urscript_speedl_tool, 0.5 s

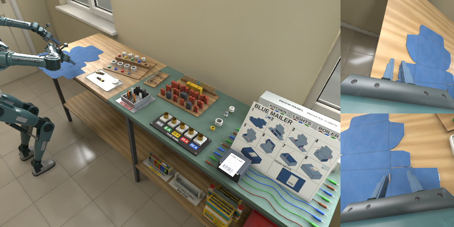R -760 934 1617, 32 80 51, 84 2 -55, 51. L -972 927 1935, 59 76 26, 67 -29 -68, 18. Base. Camera 1810, 1 67 74, 100 -1 0

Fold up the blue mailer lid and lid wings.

speedl(in_tool([-0.042, -0.130, -0.027, 0.33, 0.23, -0.38]), a=5) # right
rq_move(61) # right
speedl(in_tool([0.050, 0.011, 0.015, -0.63, 0.11, -0.28]), a=5) # left
rq_move(188) # left
set_base([0.000, 0.000, 0.000])
